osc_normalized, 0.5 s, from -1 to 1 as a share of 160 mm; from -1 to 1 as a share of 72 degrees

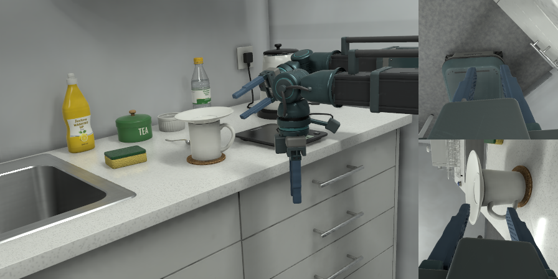R 600 -364 1031, 74 58 -33, -26 -20 -94, 50. L 485 -130 872, 0 0 -100, 3 -100 0, 32. Camera 560 844 1267, 10 -96 -26, -99 -9 -8

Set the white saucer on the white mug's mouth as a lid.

[-0.235, -0.186, 0.079, 0.023, -0.030, 0.006, -0.24, 0.000, 0.000, 0.000, 0.000, 0.000, 0.000, 0.20]
